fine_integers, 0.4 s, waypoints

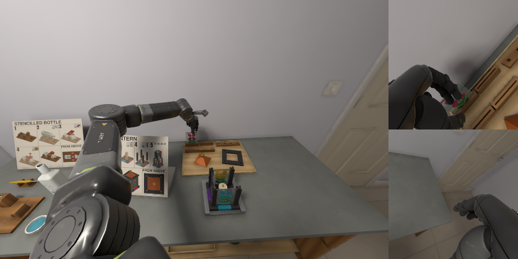R 418 -127 522, 0 0 -100, 100 0 0, 96, tips 15 -12 123, 21 106 124, 4 106 125, -13 107 122, -28 104 102. L 544 535 188, 1 -2 -100, -88 -48 0, 20, tips 15 -29 124, 24 -64 125, 6 -64 125, -10 -41 66, -22 -39 59. Base. Head 44 31. Camera 75 65 630, 59 59 -54, 70 -72 -2
41765,-12689,52163,22199,22203,54,9600,1500,-1204,12307,2109,10564,12424,397,10632,12533,-1252,10668,12163,-2813,10436,10223,54359,53462,18799,26959,-15964,312,2029,1515,-2886,12441,2397,-6391,12516,638,-6441,12492,-986,-4050,6580,-2165,-3949,5923,0,0,0,7700,5485

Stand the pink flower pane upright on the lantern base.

41791,-12709,52145,22210,22216,63,9600,1492,-1200,12307,2112,10562,12425,393,10631,12533,-1256,10666,12164,-2816,10434,10224,58778,60547,15579,29105,-11852,30,2086,1479,-2855,12441,2345,-6410,12539,636,-6446,12489,-986,-4049,6587,-2142,-3953,5932,5,10,-3,7694,5483
